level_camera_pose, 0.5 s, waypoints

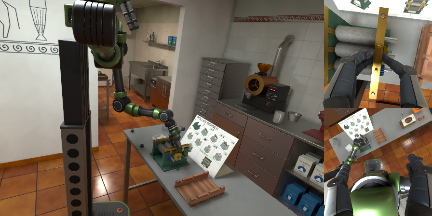R -122 -28 878, 43 90 7, 14 1 -99, 126, tips 0 -75 146, 12 74 147, -12 74 147. L 172 680 1134, 26 94 23, 52 6 -85, 11, tips 0 14 144, 12 -14 147, -12 -14 146. Base. Camera 1666, 4 34 94, 99 -10 0
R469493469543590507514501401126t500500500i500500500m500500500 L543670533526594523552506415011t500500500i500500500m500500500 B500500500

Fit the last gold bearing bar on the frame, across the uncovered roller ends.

R469493470543590507514501401126 L543673533526594522552506415000t500471485i500528486m500527485
